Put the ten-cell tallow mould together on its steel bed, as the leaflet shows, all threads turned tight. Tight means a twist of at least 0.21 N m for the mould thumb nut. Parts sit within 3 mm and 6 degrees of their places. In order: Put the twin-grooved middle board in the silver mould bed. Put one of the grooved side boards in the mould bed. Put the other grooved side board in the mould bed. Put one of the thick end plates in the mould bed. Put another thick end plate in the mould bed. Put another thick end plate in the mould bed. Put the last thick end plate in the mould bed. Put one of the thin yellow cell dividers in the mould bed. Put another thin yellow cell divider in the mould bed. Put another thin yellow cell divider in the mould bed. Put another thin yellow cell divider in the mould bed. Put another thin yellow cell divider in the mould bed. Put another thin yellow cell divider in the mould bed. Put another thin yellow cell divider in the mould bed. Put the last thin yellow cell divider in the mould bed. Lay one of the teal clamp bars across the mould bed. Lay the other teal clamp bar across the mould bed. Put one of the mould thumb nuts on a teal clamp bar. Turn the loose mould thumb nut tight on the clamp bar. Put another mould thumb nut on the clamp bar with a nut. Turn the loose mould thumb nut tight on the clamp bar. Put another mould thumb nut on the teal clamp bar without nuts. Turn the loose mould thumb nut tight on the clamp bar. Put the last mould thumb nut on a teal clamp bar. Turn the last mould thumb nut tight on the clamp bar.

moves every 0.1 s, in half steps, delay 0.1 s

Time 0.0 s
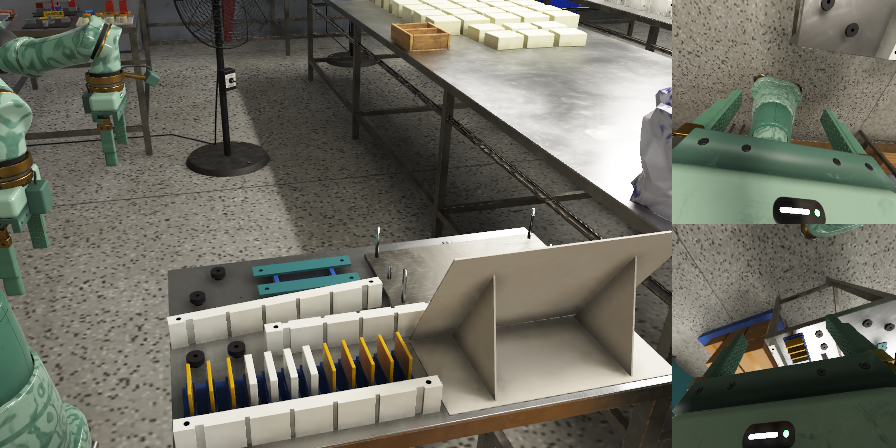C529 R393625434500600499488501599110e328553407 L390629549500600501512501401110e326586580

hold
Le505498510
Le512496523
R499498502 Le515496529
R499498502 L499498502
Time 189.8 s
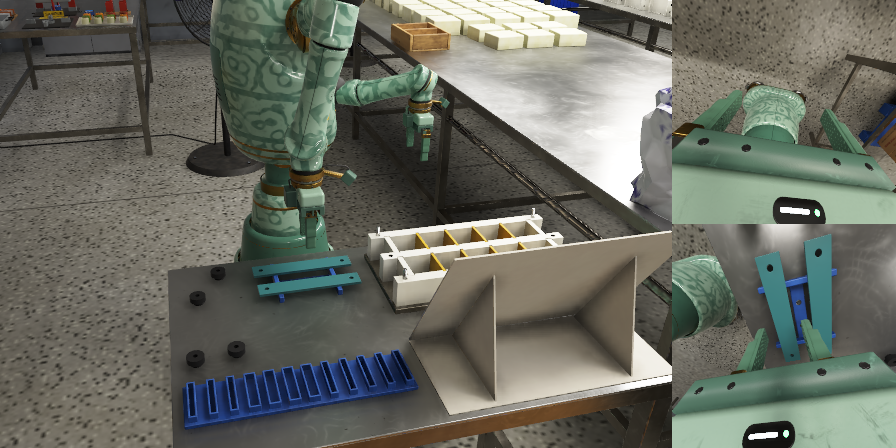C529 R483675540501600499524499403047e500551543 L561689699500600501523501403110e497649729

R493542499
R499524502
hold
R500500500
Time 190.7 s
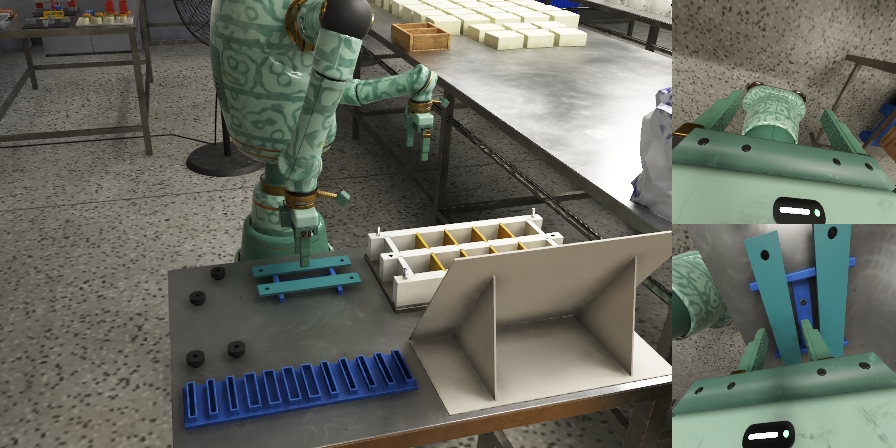C529 R481685540500600499524499403047e502561540 L561689699500600501523501403110e497649729

R497524500
R500518500500502500500
R500510500
R500502500500500500460
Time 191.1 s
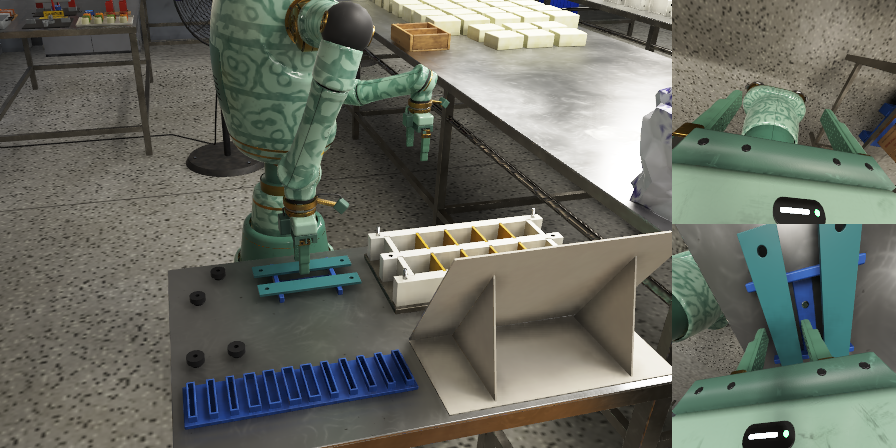C529 R481690540500600500523500403047e503566539 L561688699500600501523501403110e497649729

R499500502500498500460
R500500500500500500465
hold
hold
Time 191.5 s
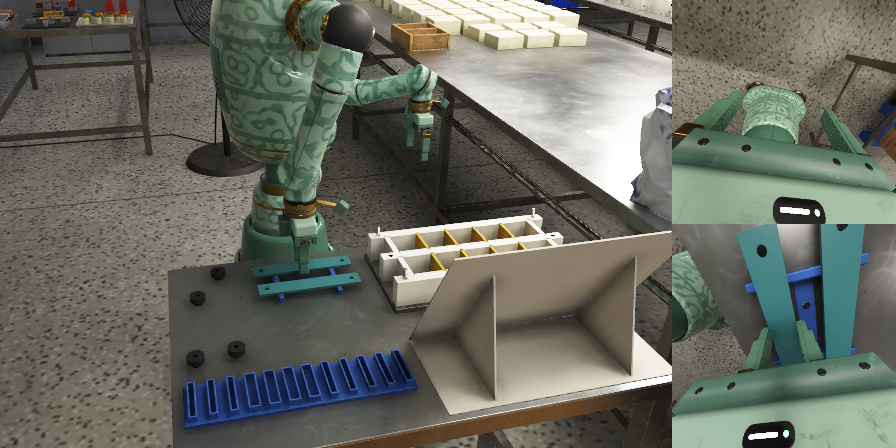C529 R481690540500600500523500403035e503567539 L561688699500600501523501403110e497649729

hold
Re486496498
R500498500
R500484500
R498460499500500500500e484456507
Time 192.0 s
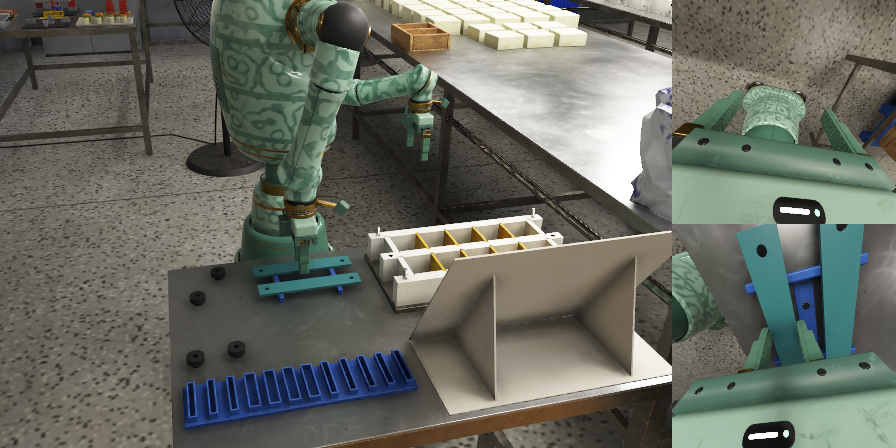C529 R481690540500600500523500403036e501566539 L561689699500600501523501403110e497649729

R499434502
R499416502
R512414502
R530422505e425414539
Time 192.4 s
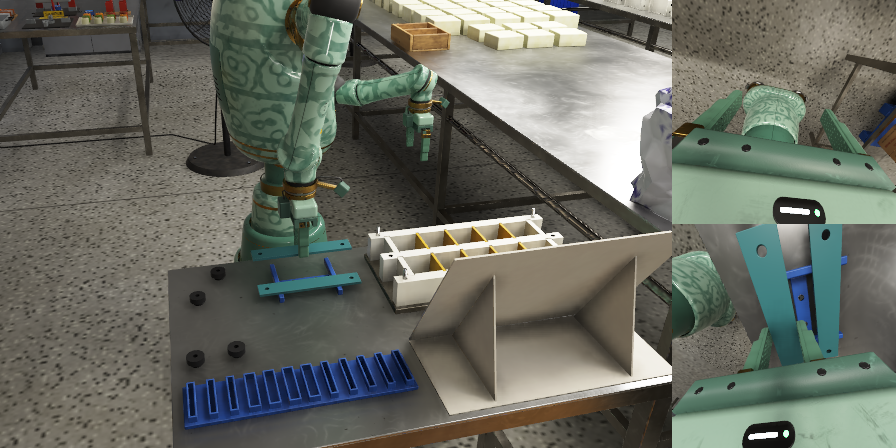C529 R481678539500600500523500403036e496552542 L561688699500600501523501403110e497649729

R559446505500490500500
R587474509500474500500
R612494511501464498500
R623500513501462498500
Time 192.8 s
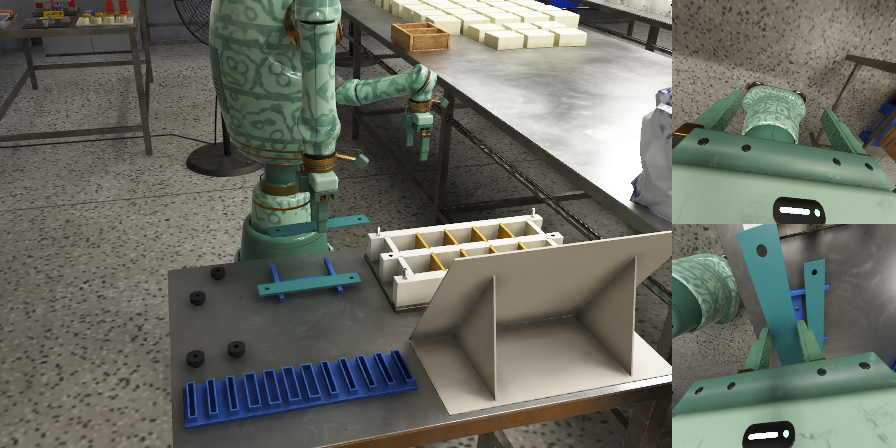C529 R493666540499600499532500405036e492539548 L561688699500600501523501403110e497649729

R623498510500460497500
R623496510500458497500
R624496511501456498500
R626496510501454498500
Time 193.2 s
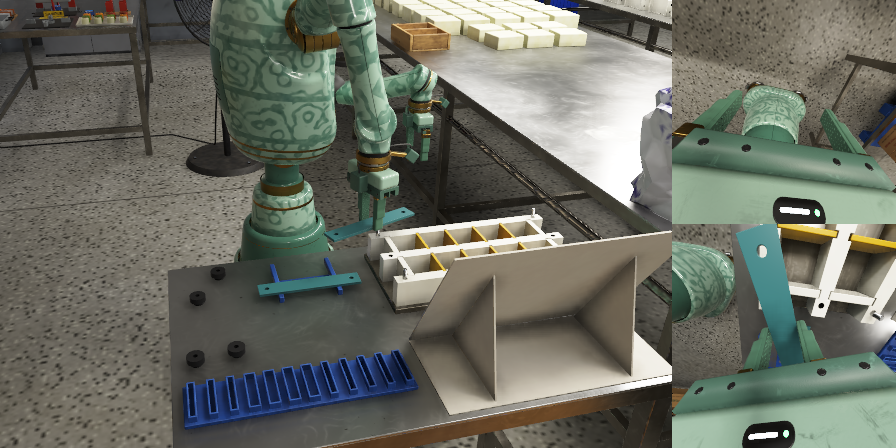C529 R520666543500600500560500420036e500542548 L561688699500600501523501403110e497649729

R624496508500452497500
R623496510500452497500
R624498511500452497500
R624498511500452497500
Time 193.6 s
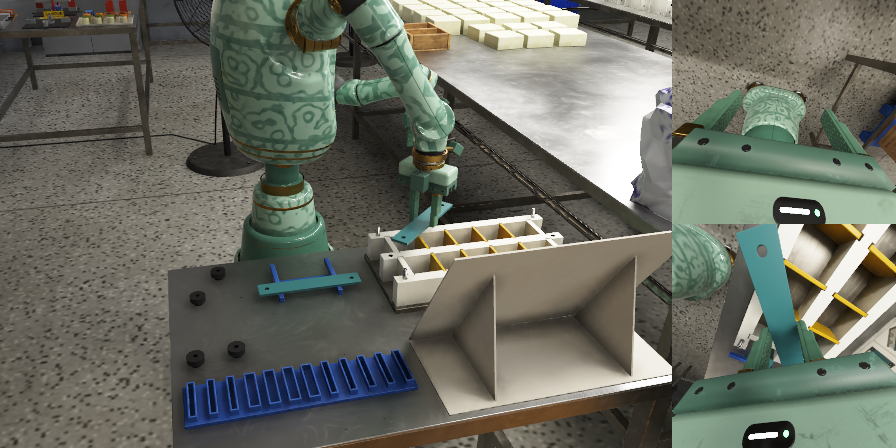C529 R548666545499600500585501447036e506552544 L561688699500600501523501403110e497649729

R620496510498454499500
R614496511498456499500e519628484
R607496507500460497500e510678495
R601498505500466497500e526676522
